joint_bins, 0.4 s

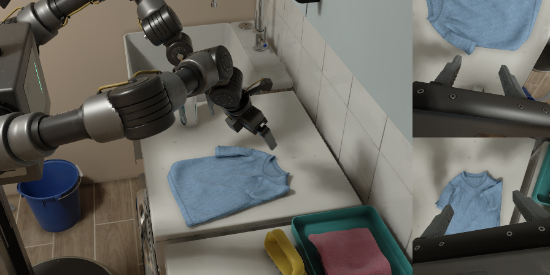R joints 115 25 -113 87 -55 7 -52, 681 -160 202, 42 22 -88, 46 -89 0, 110. L joints 122 0 -119 92 -56 20 93, 555 5 170, 19 -7 -98, -98 1 -19, 70. Torso joints 703. Base. Camera 389 -1177 995, 12 79 -61, 98 -18 -3

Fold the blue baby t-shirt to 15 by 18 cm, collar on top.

122 112 129 109 127 124 139 255 139 123 128 150 127 118 101 179 128 128 128 128
